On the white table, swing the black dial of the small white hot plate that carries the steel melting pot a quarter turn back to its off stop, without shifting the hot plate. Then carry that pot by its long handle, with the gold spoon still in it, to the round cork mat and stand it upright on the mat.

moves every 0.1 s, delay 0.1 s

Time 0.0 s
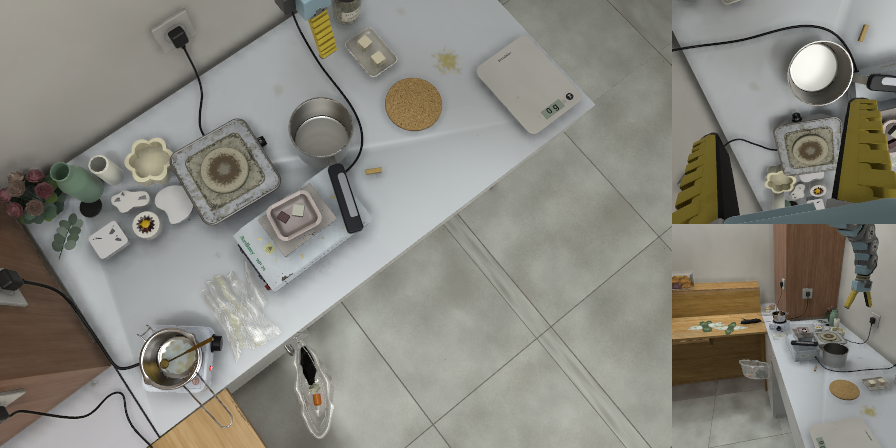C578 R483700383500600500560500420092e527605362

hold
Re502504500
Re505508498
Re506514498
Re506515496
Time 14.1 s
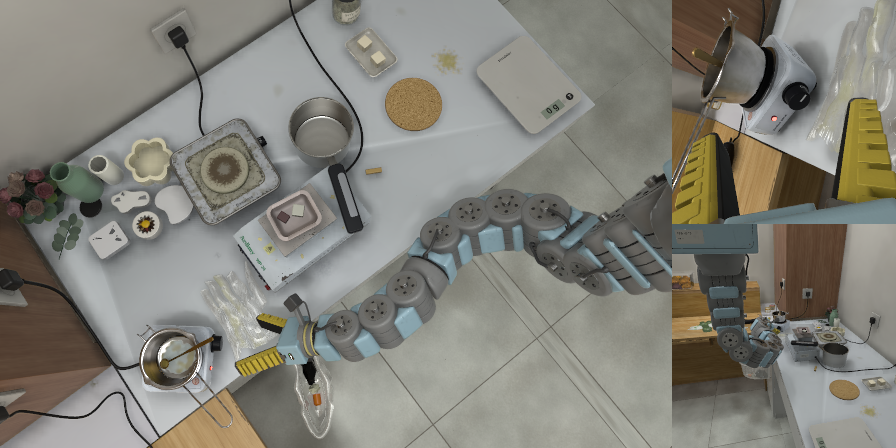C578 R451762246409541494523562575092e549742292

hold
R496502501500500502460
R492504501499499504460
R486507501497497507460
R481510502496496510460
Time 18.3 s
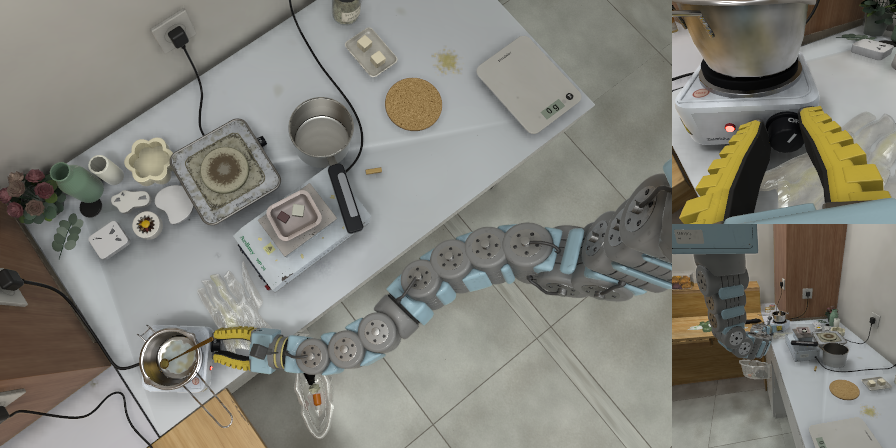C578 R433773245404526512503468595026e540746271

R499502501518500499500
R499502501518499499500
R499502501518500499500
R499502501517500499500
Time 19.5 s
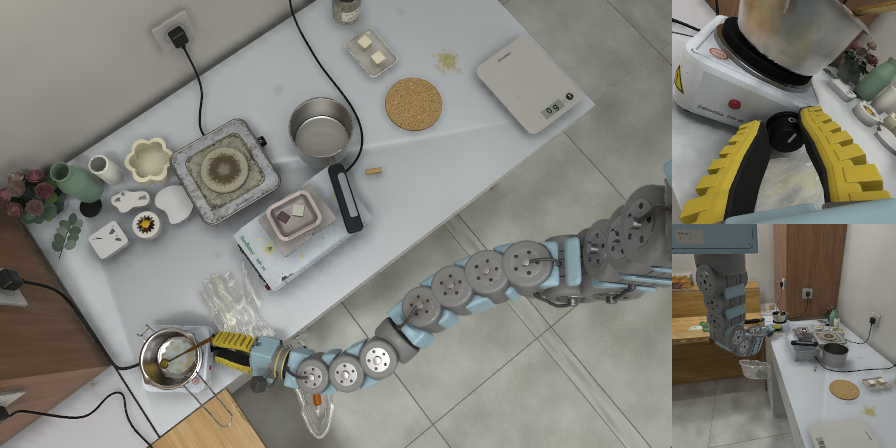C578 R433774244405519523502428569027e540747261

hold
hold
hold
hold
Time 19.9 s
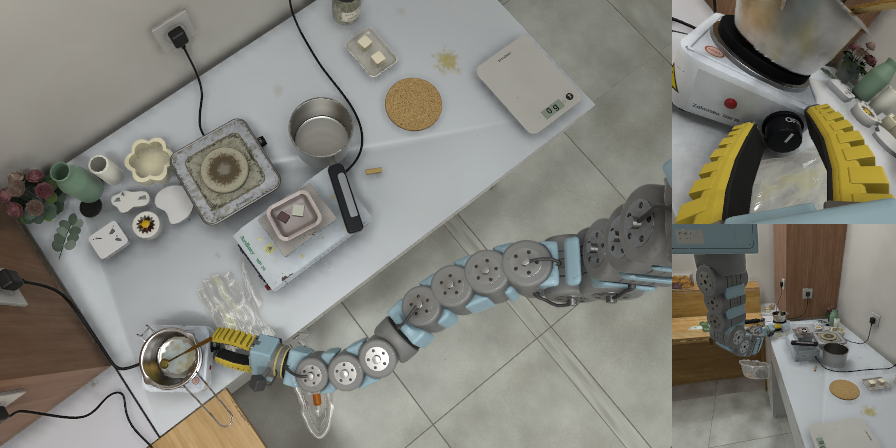C578 R433774245405519523502427569040e540747261

hold
R505498499499500500500
R511495499497500500500
R515491500495503501500e504500511
R516486498492506501500e505501503
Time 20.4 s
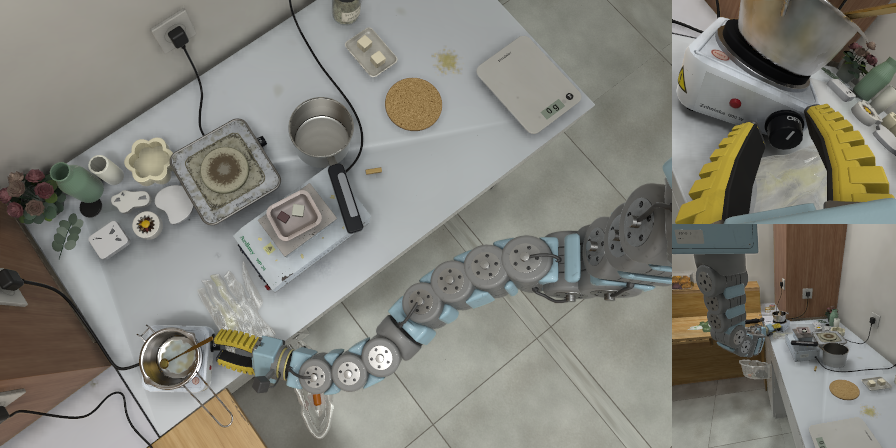C578 R436773245405520523503429571040e541746265

R512480495489510502500e503500491
R507478495487512502500e499496482
R505476494486514502500
R506476495487514502500
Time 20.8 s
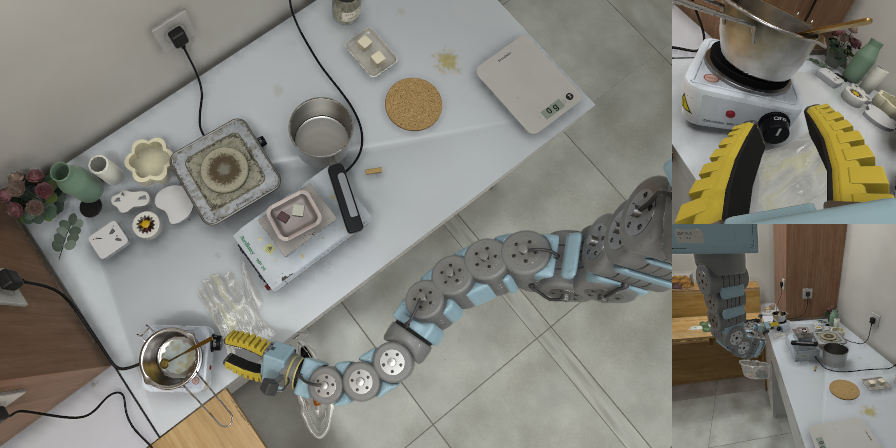C578 R441764242408522533515443581040e541744260

R506476493487514503500
R507477495486514503500
R506477493486514502500
R506477493487514502500
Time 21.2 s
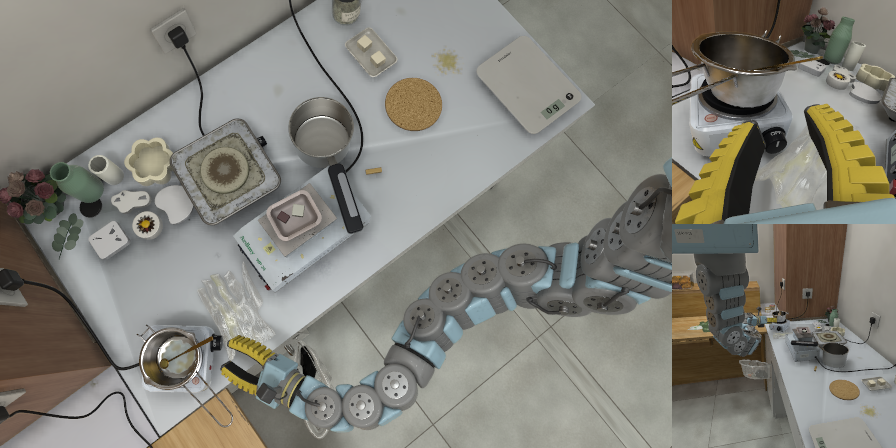C578 R444754240415528545534461586040e539739249

R505478493487515502500
R504478492486514502500
R503480489486514502500
R501482486487514502518
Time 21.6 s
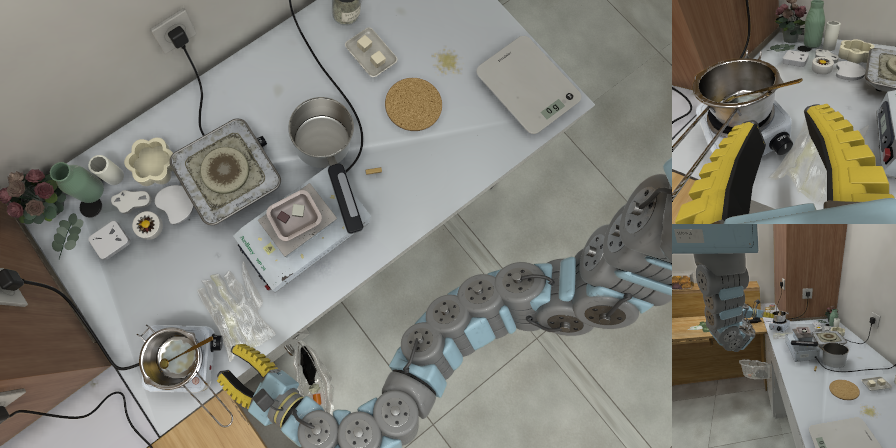C578 R446744237425536555552480583040e536731237

R498486482488513502500
R495489481489511502500
R493494480492509501500
R490502478495506500500e495479458
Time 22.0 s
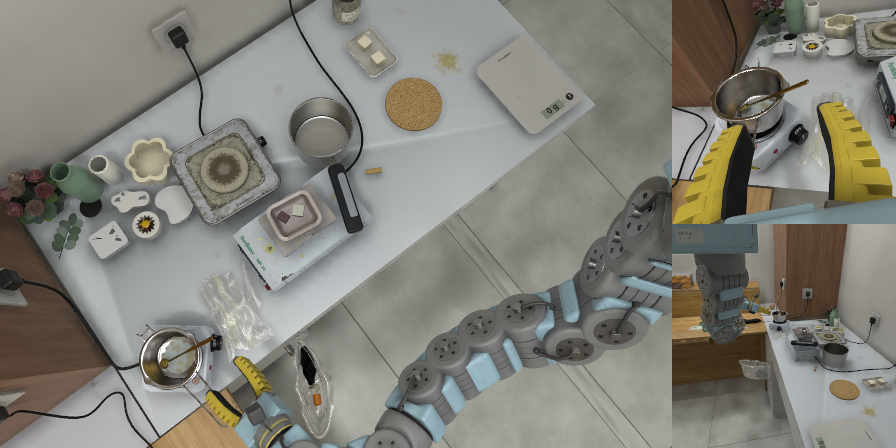C578 R445739229434544561566496575059e534719218

R487507474496503500500e492483462
R486507478498502501500e492481468
R488506482499500501500e494481476
R493504489e496486486
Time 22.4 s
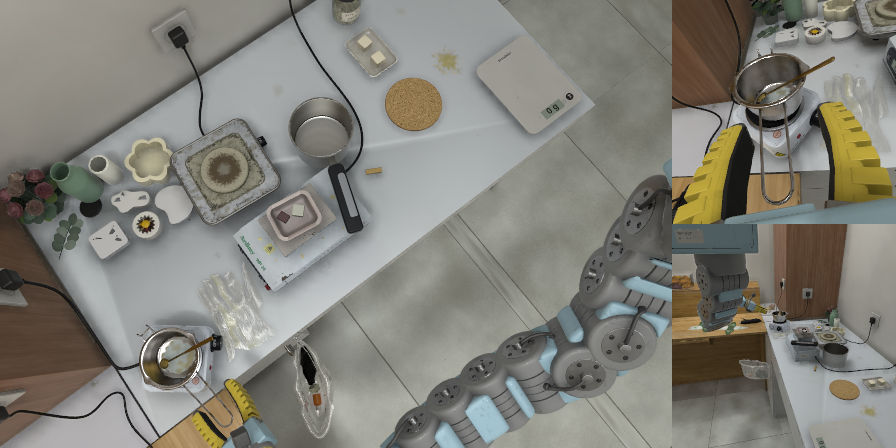C578 R439741219437546563571500571059e531711203

R497502497
hold
hold
hold
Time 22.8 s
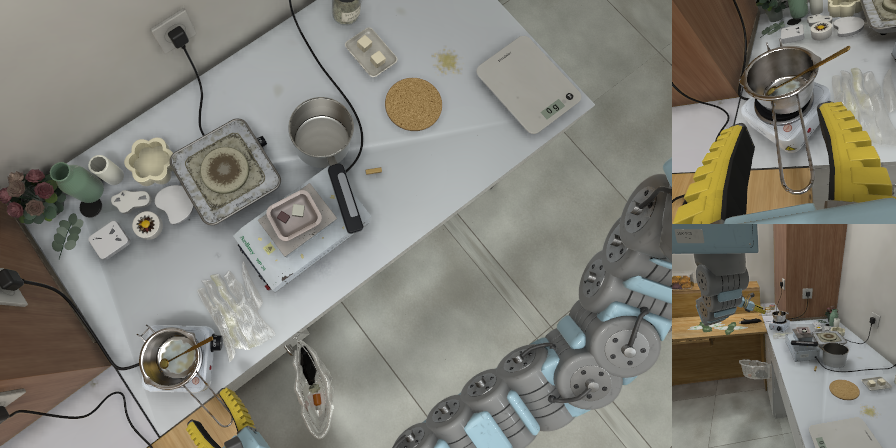C578 R438742217437547562570500571059e531709202

R496504504
R492508509
R486511514
R483514516
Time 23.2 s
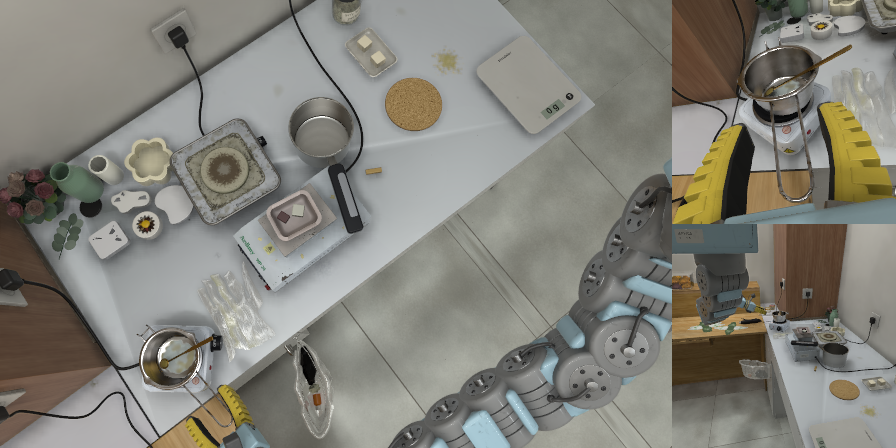C578 R436745220437547562570500571059e528709203

R485514515
R490512511499499500500
R493510506
R495509503
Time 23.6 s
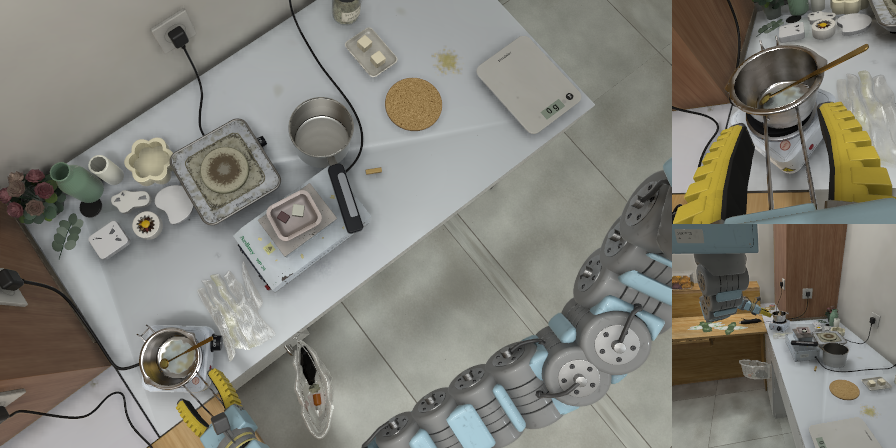C578 R430750226437547562570500572059e523710207

hold
hold
R501500500500500500460
R500500501500500500460
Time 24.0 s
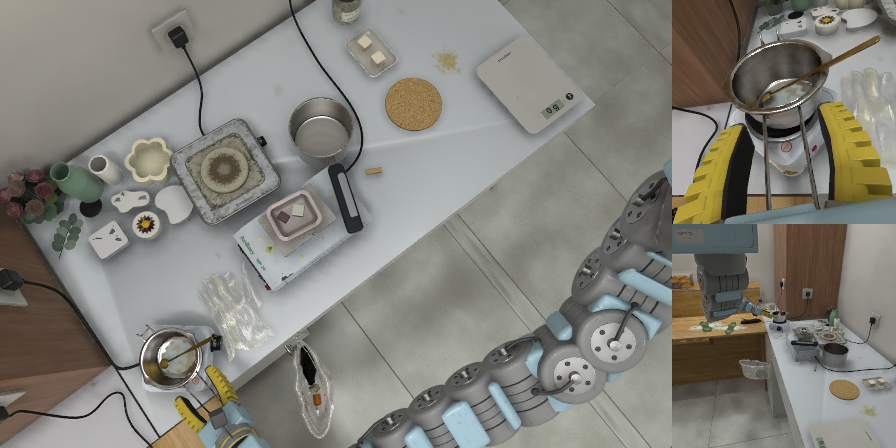C578 R429752226437547561570500572059e523710207

R500500500500500500460
R500500500500500500461
hold
hold
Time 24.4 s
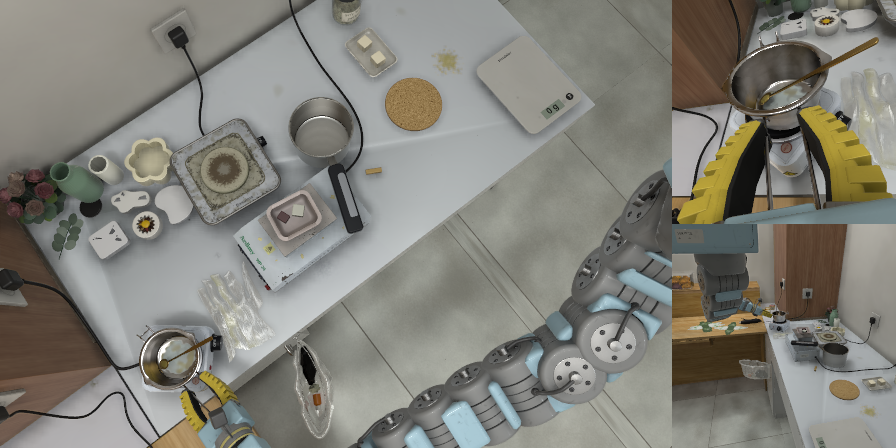C578 R429752227436547561570500572027e523710207

hold
hold
R501497500
R501492500
R500482499
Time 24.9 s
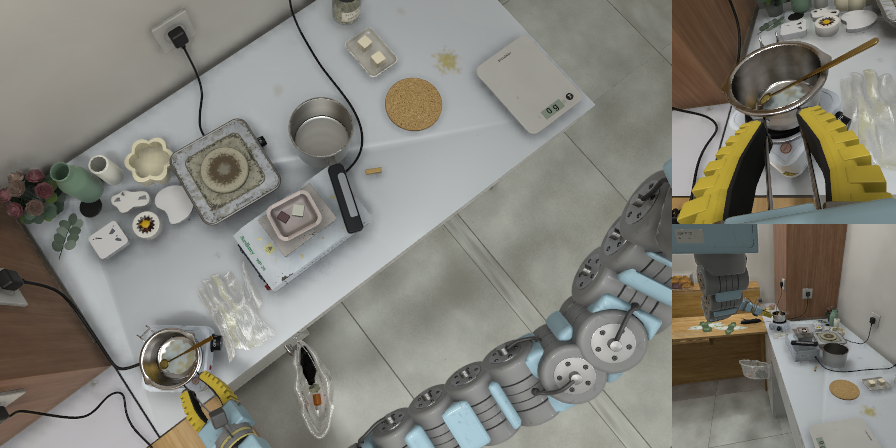C578 R429751227437547561570500572027e523709207

R500473501
R504464505
R509461510
R514467516
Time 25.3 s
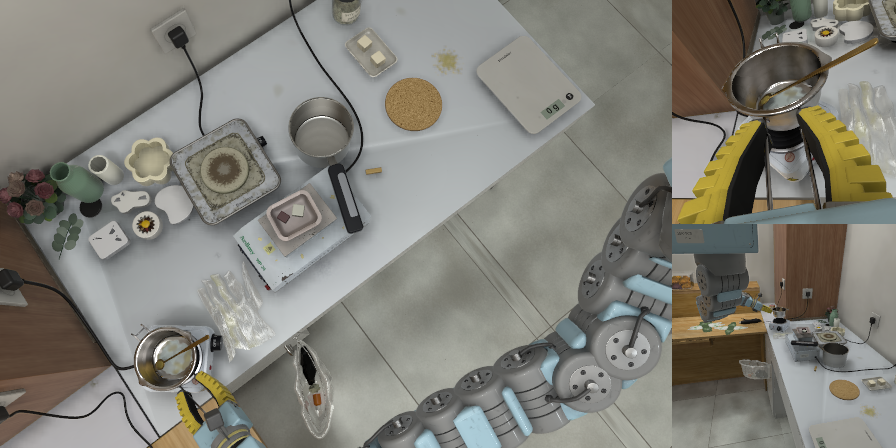C578 R430738228437548561569501572026e527701207

R518474521
R517482519
R510491511e510501508
R505496506e503508508
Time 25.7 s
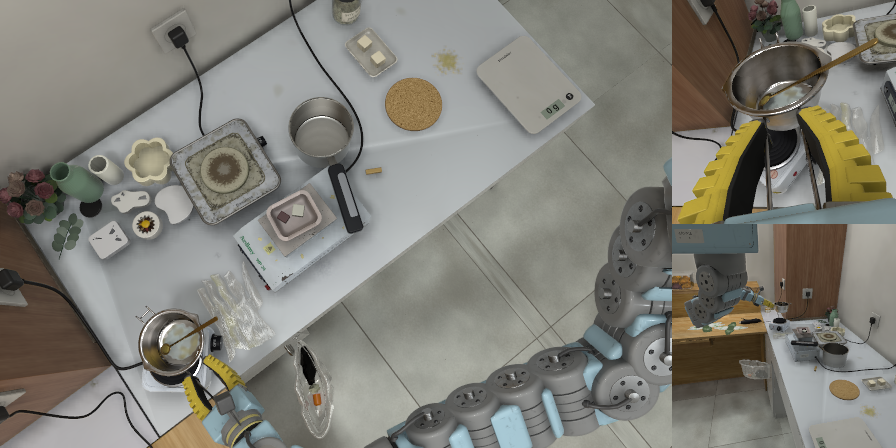C578 R437729236436548561569501572026e534698211

R503496509501501501500e499514515
R503497507e497519521
R504500505501500500500e496521523
R505501504e496517522
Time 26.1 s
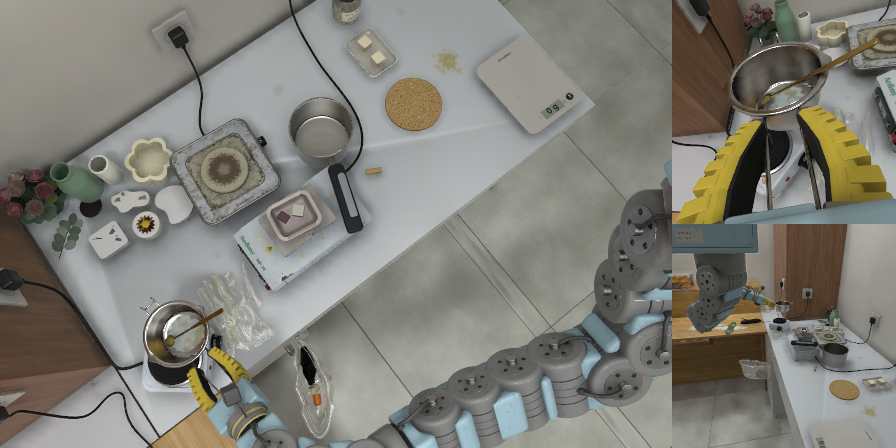C578 R439727239437547561570501572026e534704219

R505501505e497513520
R504500507e497510520
R505500508e496509520
R503500505
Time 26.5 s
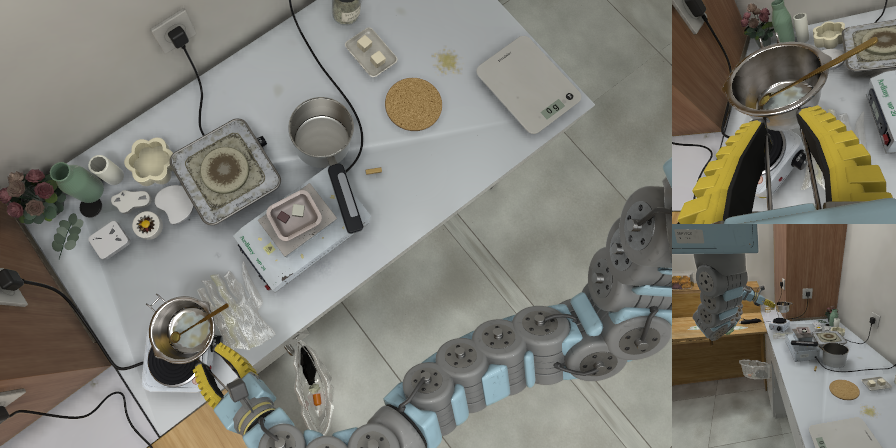C578 R442727241436547561570500572026e532709228

R501501502500500500500
hold
hold
hold
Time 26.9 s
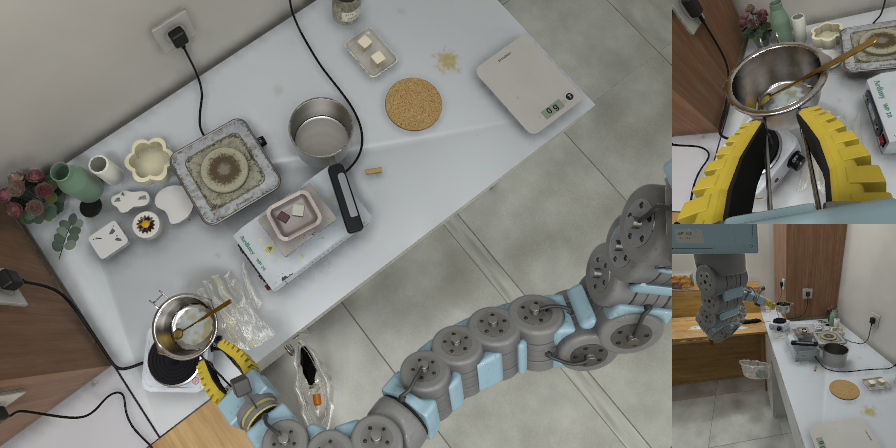C578 R442727242437547561570500572026e532709230

B500503495
B500510485
R500500500 B500518474
B499526463
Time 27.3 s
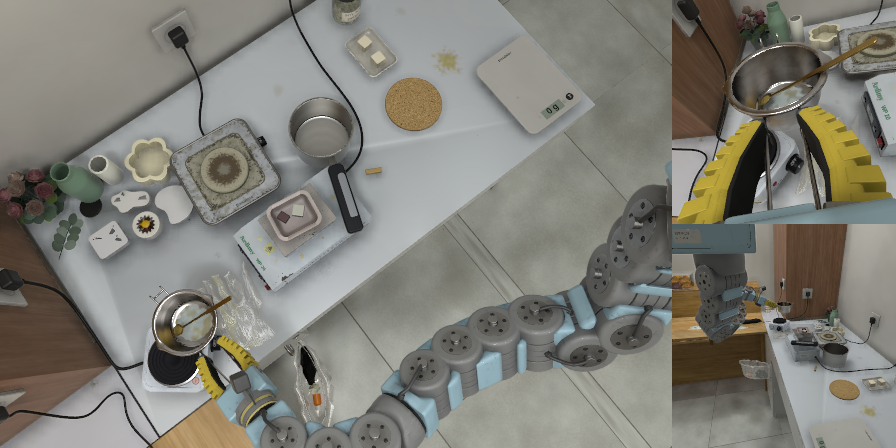C578 R442727245439547563572500570026e531709231

B498533453
B498539444
B496544437
B492548430
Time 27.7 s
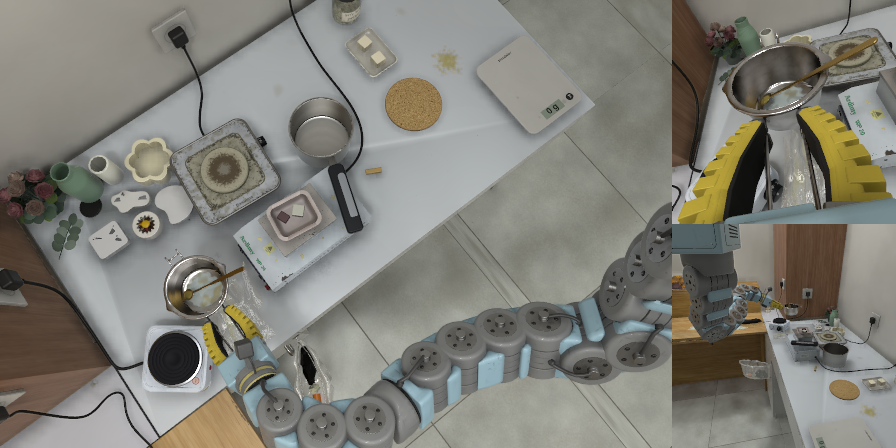C578 R446727262449547572582500558026e532709235

B488551426
B485553424
B483553423
B480550424
